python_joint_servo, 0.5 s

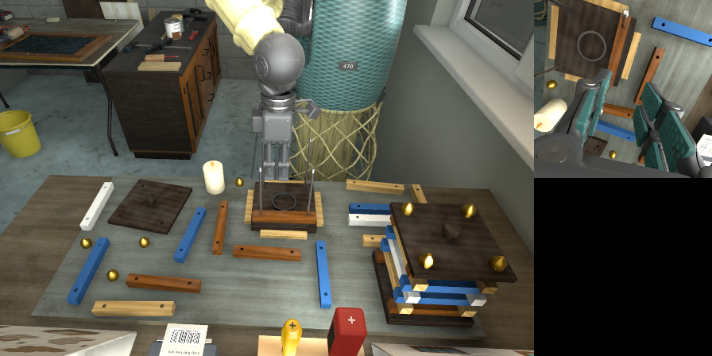R joints 138 32 36 107 -54 -61 -47, 715 -188 1061, 0 0 -100, 100 5 1, 38. Torso joints 642. Base. Camera 1260 -151 1514, -74 -8 -67, -11 99 0
arm.servo_j([2.408, 0.557, 0.625, 1.868, -0.947, -1.059, -0.820])
arm.gripper.move(0.038)
torso.move(0.642)
base.move(0.000, 0.000, 0.000)

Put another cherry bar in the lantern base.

arm.servo_j([2.264, 0.528, 0.620, 1.688, -0.954, -1.043, -0.919])
